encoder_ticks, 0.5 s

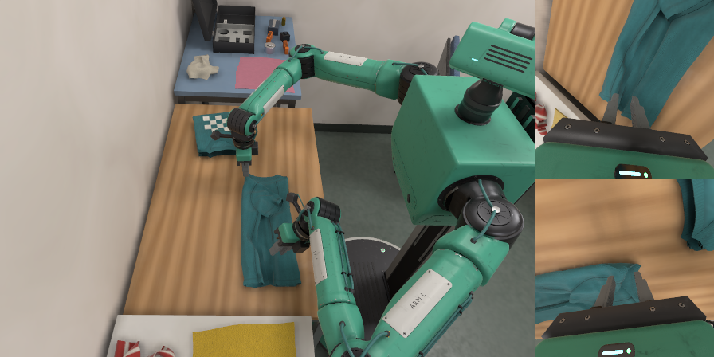R joints 76 39 -86 98 -98 89 58, 584 -182 77, -7 0 -100, 0 -100 0, 36. L joints 76 43 -97 132 44 -86 19, 485 141 87, 46 0 -89, -85 -29 -44, 23. Torso joints 627. Base. Camera 570 647 999, -5 -65 -76, -100 2 5
2916,2493,1069,3159,934,3056,2711,36,2918,2536,946,3548,2548,1071,2267,23,627,0,0,2048

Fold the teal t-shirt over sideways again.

2913,2490,1068,3154,936,3056,2709,36,2891,2390,1015,3487,2652,972,2504,26,627,0,0,2048
